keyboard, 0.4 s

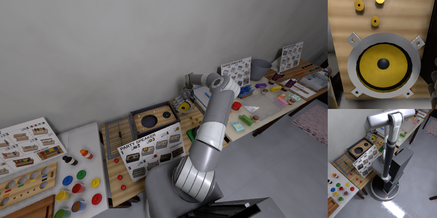R 202 825 750, -1 100 -2, -93 -2 -37, 152, tips 0 -109 165, 30 107 168, 0 107 168, -30 107 167. Base. Camera 941, 0 77 64, 100 0 0

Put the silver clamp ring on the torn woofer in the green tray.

> a4 w8
